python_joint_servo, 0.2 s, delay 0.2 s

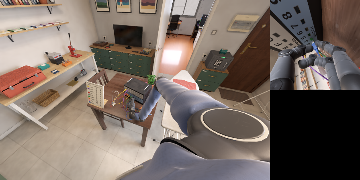R joints 62 33 -145 81 80 -77 -71, 812 -423 818, 88 -42 -22, 4 52 -85, 0, tips 0 -16 167, 15 9 176, -15 -25 119. Torso joints 916. Base. Camera 127 -51 1736, 61 -39 -69, -54 -84 0
arm.servo_j([1.087, 0.575, -2.534, 1.415, 1.389, -1.339, -1.248])
arm.gripper.move(0.000)
arm.move_thumb(0.000, -0.016, 0.167)
arm.move_index(0.015, 0.009, 0.176)
arm.move_middle(-0.015, -0.025, 0.119)
torso.move(0.916)
base.move(0.000, 0.000, 0.000)

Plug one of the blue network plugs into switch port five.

arm.servo_j([0.919, 0.629, -2.280, 1.322, 1.472, -1.144, -1.375])
arm.move_thumb(0.000, -0.009, 0.164)
arm.move_index(0.015, -0.004, 0.170)
